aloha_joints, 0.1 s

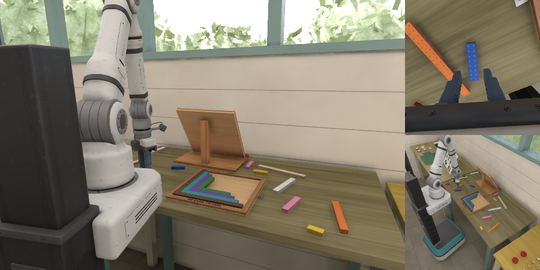R joints -7 26 144 -1 10 42, 367 37 76, 0 0 -100, -55 -83 0, 34. Torso joints 565. Base. Camera -539 -412 440, 94 23 -24, 23 -97 -2
[-0.122, 0.455, 2.520, -0.023, 0.166, 0.731, 0.31, 0.565, 0.000, 0.000, 0.000]

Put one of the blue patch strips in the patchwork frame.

[-0.120, 0.455, 2.519, -0.012, 0.167, 0.719, 0.31, 0.565, 0.000, 0.000, 0.000]
